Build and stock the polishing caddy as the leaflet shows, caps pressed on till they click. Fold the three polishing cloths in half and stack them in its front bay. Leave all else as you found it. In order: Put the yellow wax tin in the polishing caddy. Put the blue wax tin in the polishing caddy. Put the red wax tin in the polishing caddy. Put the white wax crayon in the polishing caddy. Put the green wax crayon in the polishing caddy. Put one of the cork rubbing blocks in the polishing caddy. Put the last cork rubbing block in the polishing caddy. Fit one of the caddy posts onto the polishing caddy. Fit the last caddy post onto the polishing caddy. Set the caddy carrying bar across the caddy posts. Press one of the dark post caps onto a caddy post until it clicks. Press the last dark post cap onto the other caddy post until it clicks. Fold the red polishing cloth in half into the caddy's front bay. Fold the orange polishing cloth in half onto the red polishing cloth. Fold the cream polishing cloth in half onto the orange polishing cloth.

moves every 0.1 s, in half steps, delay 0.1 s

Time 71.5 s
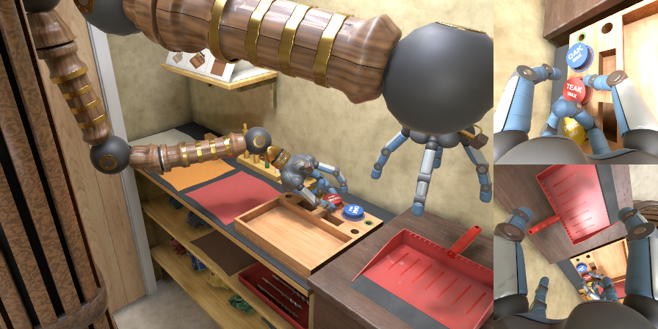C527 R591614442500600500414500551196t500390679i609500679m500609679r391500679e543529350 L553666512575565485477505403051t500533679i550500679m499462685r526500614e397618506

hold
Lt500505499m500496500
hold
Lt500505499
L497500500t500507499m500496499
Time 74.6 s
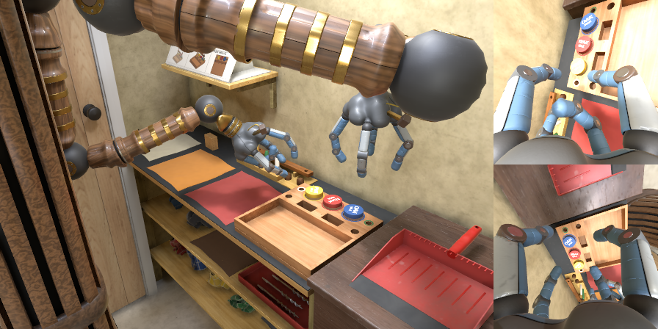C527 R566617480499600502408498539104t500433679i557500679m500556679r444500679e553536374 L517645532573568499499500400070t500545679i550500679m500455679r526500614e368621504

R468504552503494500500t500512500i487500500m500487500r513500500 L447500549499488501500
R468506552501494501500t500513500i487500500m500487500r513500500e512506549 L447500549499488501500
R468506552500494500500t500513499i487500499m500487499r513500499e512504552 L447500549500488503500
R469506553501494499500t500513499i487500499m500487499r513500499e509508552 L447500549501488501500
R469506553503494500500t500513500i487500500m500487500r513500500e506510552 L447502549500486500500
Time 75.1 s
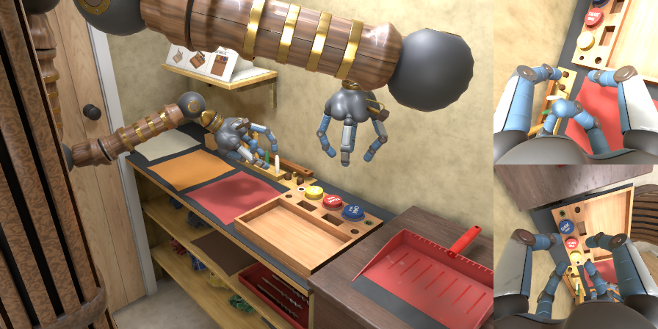C527 R559619494499600503406498534065t500453679i537500679m500537679r463500679e557537387 L503646545572569507511499401070t500545679i550500679m500455679r526500614e358620503

R469506553503494500500t500512500i489500500m500489500r511500500 L445502550499486501500
R469506553503494500500t500511500i495500500m500495500r505500500 L448500550500488503500
R469508553501494499500t500512500i496500500m500496500r504500500 L448502550501488501500
R469508553501494499500t500503499i494500498m500494498r506500498 L448502550500486500500
R469508553501494501500t500509495i482500491m500482491r518500491 L448504550500486500500
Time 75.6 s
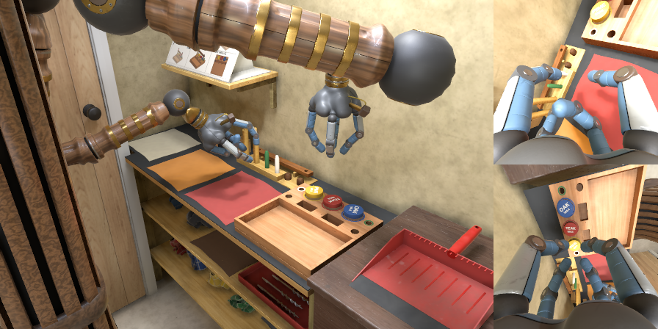C527 R551622509499600504404498528035t500471679i526500679m500526679r474500679e558540401 L488646560570570516523499403070t500545679i550500679m500455679r526500614e350618501

R469508553501494501500t500503500i499500500m500500499r500500499e499506557 L450504551501488501500
R472508553501494499500t500506499i495500498m500495498r505500498e499502557 L448504553501488501500
R472508553501496499500t500510496i489500494m500490494r510500494e496506554 L450502551500488500500
R471508552503496500500t500500501i506500502m500506503r494500503e493510554 L450502551500488500500
R469508553503494500500t500497503e492510553 L451504550501488501500
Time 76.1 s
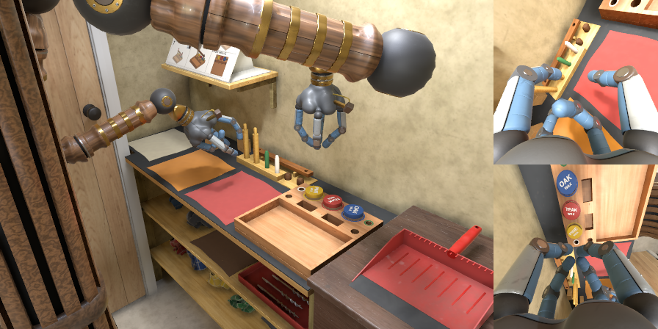C527 R544624524498600505403497524012t500481675i512500673m500513673r488500673e558542416 L475647574567570524534499406070t500545679i550500679m500455679r526500614e344616498

R471510552503494500500e491508554 L452504551501488501500
R471510552503496500500i506500503 L451504553500488500500
R472510551503496500500 L451504553500490500500e497498503
R471510552501496499500 L454504553501490501500e499500504
R471510552501496499500 L454504553501490501500e504502504
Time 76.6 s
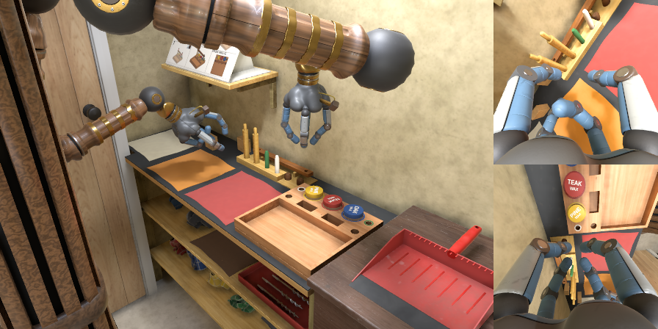C527 R536627539497600506402496519029t500475679i525500679m500524679r476500679e555544431 L462649589564571531543500410070t500545679i550500679m500455679r526500614e342615497

R471512552503496500500 L455502554500490500500
R472512551503496500500 L457502555500490500500
R472510551503494500500 L458504557500490500500
R472510551 L461506557501490501500
R473512549503496500500e479502549 L464506559501490501500
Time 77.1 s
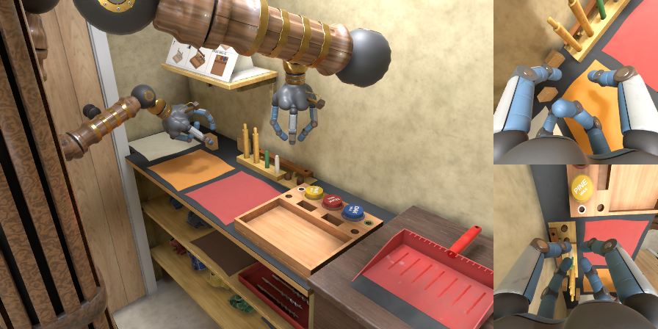C527 R529631554497600507401496514029t500475679i525500679m500524679r476500679e550546446 L450650605561571536552500414070t500545679i550500679m500455679r526500614e344616497

R473514549504496498500e478502550 L465506561500490500500
R473514549504496498500e475506550 L468506561501492499500
R473516549503496500500e471510549 L471506560503492500500
R475520548e469510548 L474508563501492501500
R476526546503498500500e468512546 L478510564
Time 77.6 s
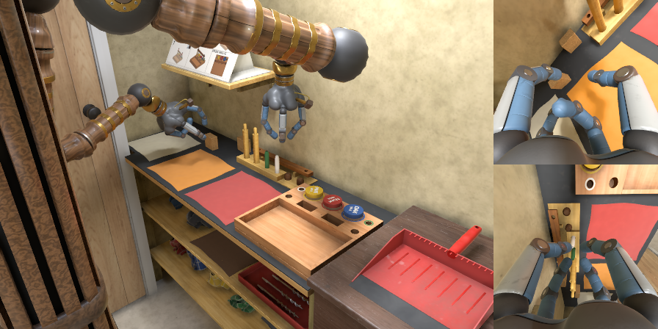C527 R522636568497600508401496511029t500475679i525500679m500524679r476500679e543547460 L441653623558571541558500419070t500545679i550500679m500455679r526500614e352618501

R480530542503498500500e466514545 L484512564500498500500
R486534530e470514535 L495510558
R491536519 L507510548
R495532509 L511508538
R496524504 L511506529
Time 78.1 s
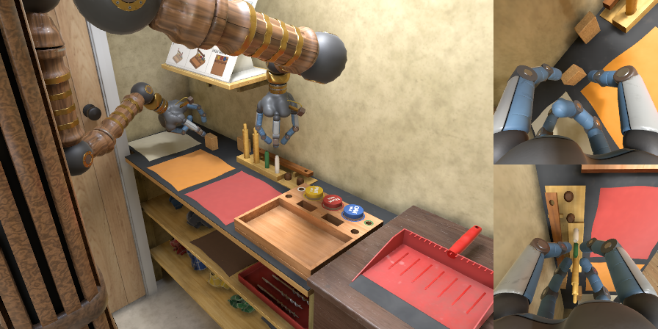C527 R517645578496600509401495510029t500475679i525500679m500524679r476500679e535551470 L440657639558570541559499419070t500545679i550500679m500455679r526500614e369620510

R497516500 L508502518
R499510499 L506500511
R499504499 L502500504
L500498500
hold
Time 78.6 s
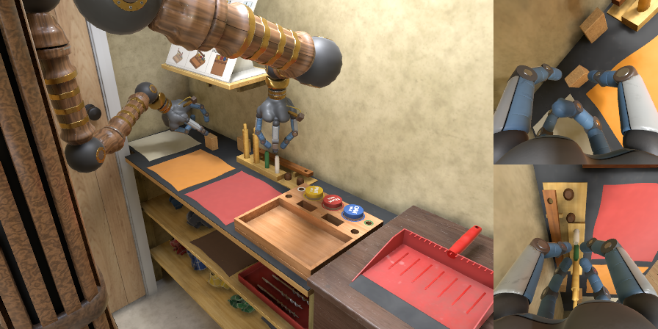C527 R517649579496600509401496510029t500475679i525500679m500524679r476500679e533553471 L441658644557571542559500419070t500545679i550500679m500455679r526500614e376620513

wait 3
R501500496 L501496496
R503500494 L503496494
R503498494
hold
L500498497
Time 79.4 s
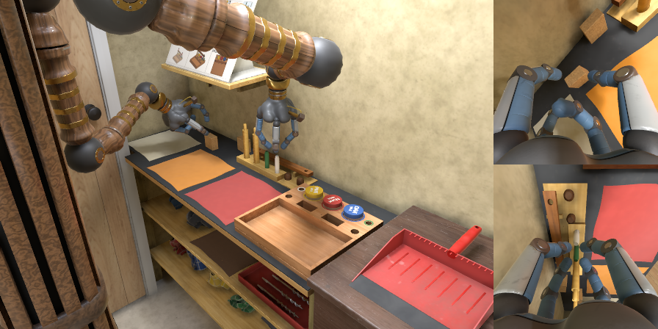C527 R517649578496599509401496510029t500475679i525500679m500524679r476500679e533554471 L442658643557571542559500419070t500545679i550500679m500455679r526500614e376620513

hold
R498504496
R500516494
R501526496
R501530496
R500530497
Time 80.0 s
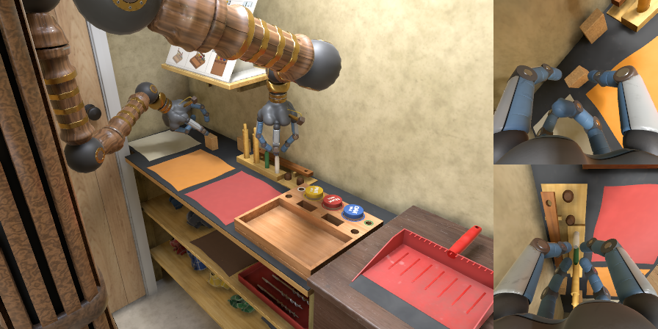C527 R518653578496600509401495510029t500475679i525500679m500524679r476500679e532555471 L442658643557571542559500419070t500545679i550500679m500455679r526500614e376620513

R500530497
R497530497
R498530496e488510508
R500524497e489504509
R500510497
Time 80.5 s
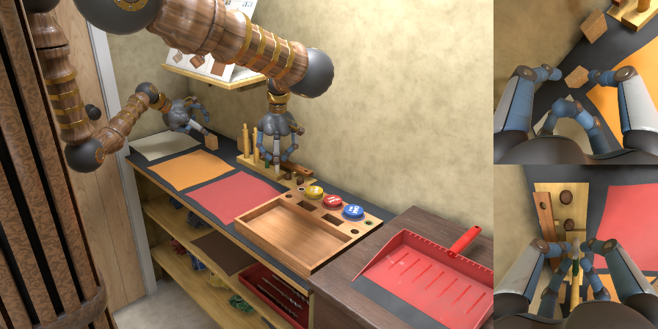C527 R517662578496600509401495510029t500475679i525500679m500524679r476500679e529559472 L442658643557571542559500419070t500545679i550500679m500455679r526500614e376620513

hold
hold
R500498497
Rt500505500i495500500m500496500r504500500
Rt500506500
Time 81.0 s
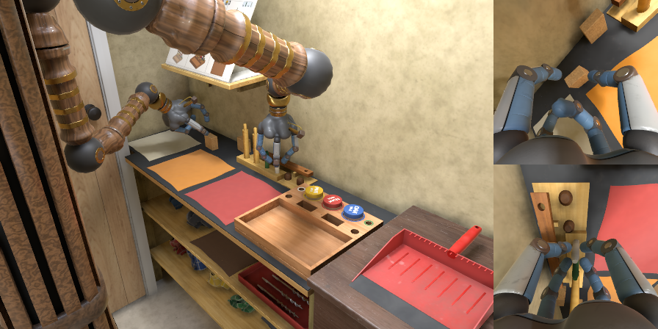C527 R518664578497599509401496510029t500475679i525500679m500524679r476500679e529559473 L442658643557571542559500419070t500545679i550500679m500455679r526500614e376620513

Rt500506500i494500500m500495500r505500500
Rt500506500i494500500m500495500r505500500
Rt500506500i494500500m500495500r505500500
Rt500506500i494500500m500495500r505500500
Rt500502499i493500499m500497500r505500500
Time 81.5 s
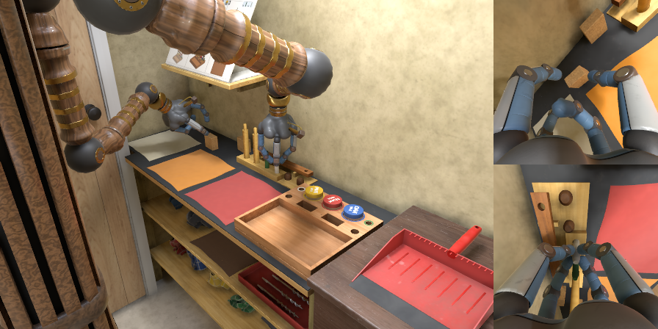C527 R518664578497599509401496510014t500485680i517500680m500518679r483500679e529559473 L442658643557571542559500419070t500545679i550500679m500455679r526500614e376620513

Rt500503499i496500498m500497499r502500499
Rt500507496i490500494m500490495r509500495
Rt500512494i484500490m500484491r515500491
Rt500514492i480500488m500481488r518500489
hold
Rt500512493i483500490m501483490r515500491
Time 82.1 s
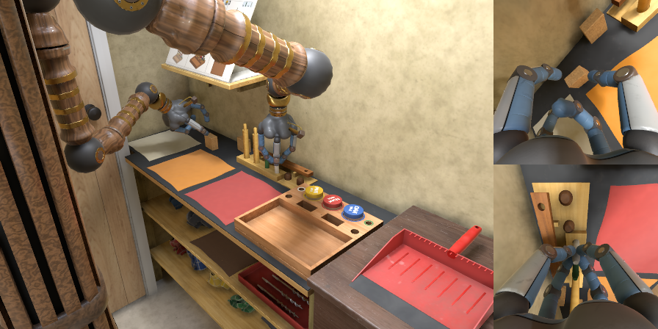C527 R518664578497600509401496510010t500487679i515500679m500516679r485500679e529559473 L442658644557571542559500419070t500545679i550500679m500455679r526500614e376620513

Rt500509495i487500493m501487493r512500494
Rr512500493
R500494497i487500492
R500486497
R500480497
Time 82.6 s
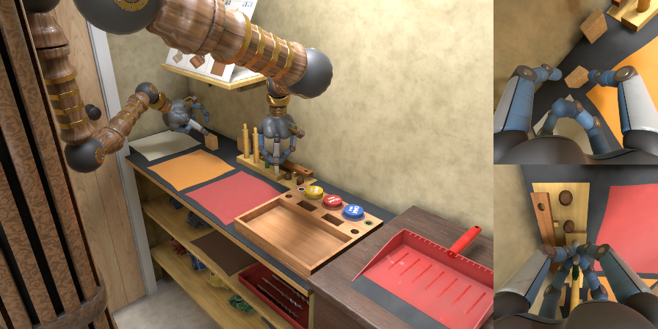C527 R518663578497600509401496510011t500487679i515500679m500517679r485500679e529559473 L442658643557571542559500419070t500545679i550500679m500455679r526500614e376620513

R500476497
R500476497
R500476497
R500478494
R501478490
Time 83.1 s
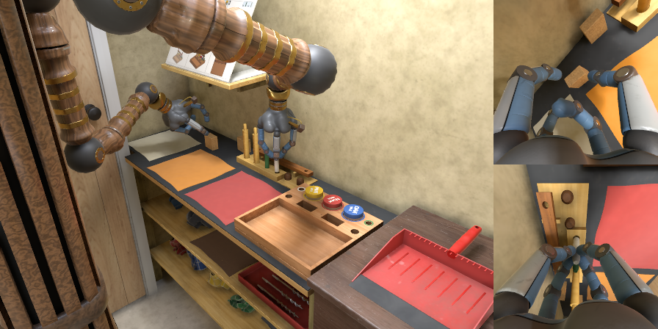C527 R518658578497599510401496510011t500487679i515500679m500517679r485500678e531557472 L442658643557571542559500419070t500545679i550500679m500455679r526500614e376620513

R504474484
R506464479
R510462468
R517468453i486499492m500486492e532486459
R523480440t500511494i484499491m500484491r514500492e535492448
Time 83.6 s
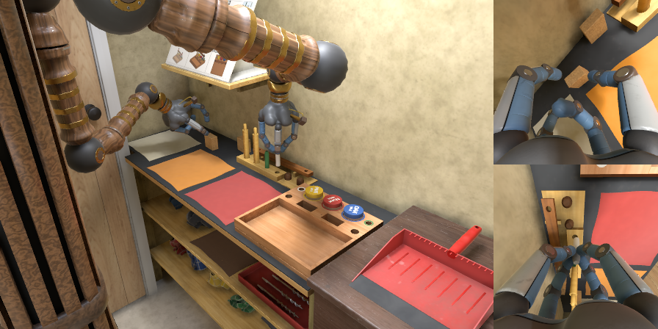C527 R519650574497599510401496510011t500487679i515500679m500517679r485500678e536555466 L442658644557571542559500419070t500545679i550500679m500455679r526500614e376620513

R526492434t500510495i486500492m500485492r512500493e532500442
R526498431t500511494i484500491m500484491r514500492e529504439
R526498431t500512493i482500490m500482490r516500491e526504440
R527498432t500511494i484500491m500484491r514500492e523502440
R527500432t500510494i485500492r513500492e520502440
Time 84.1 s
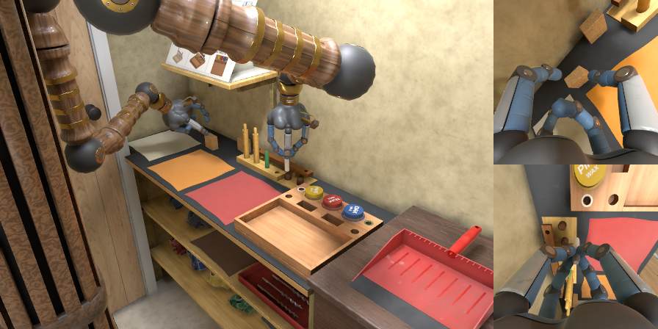C527 R526647557497599510401496510010t500487679i515500679m500516679r485500678e546554449 L442658643557571542559500419070t500545679i550500679m500455679r526500614e376621513

R527500435t500509495i487499493m501486493r511500494e519498441
R526498442
R522502452
R516510465
R509516478
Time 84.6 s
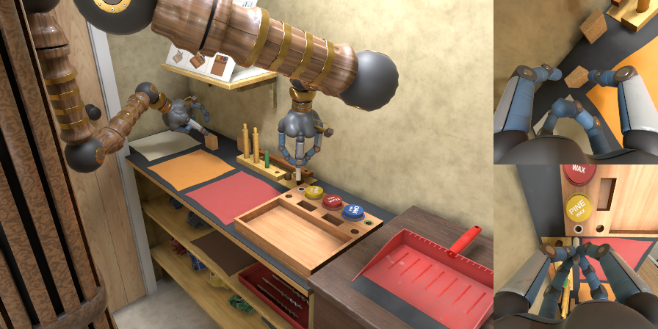C527 R533648541497599510401496510011t500487679i515500679m500517679r485500678e551554433 L442658643557571542559500419070t500545679i550500679m500455679r526500614e376620513

R505516488
R501510493
hold
hold
hold
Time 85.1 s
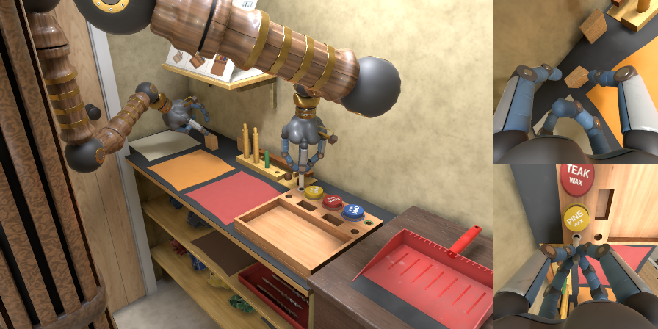C527 R535651537496599509401496510011t500487679i515500679m500517679r485500678e550556430 L442658643557571542559500419070t500545679i550500679m500455679r526500614e376620513

hold
hold
R499500499
hold
R499498499
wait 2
R499500499i487500493m500486492
R500504497
R500506497500500503500
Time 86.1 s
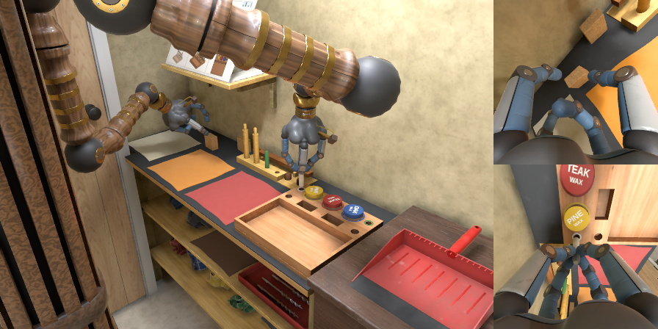C527 R535651538496599509401496510011t500487679i515500679m500517679r485500678e550556430 L442658643557571542559500419070t500545679i550500679m500455679r526500614e376620513

R501506499499500504500
R501506499
R500508497
R499508499
R499508499
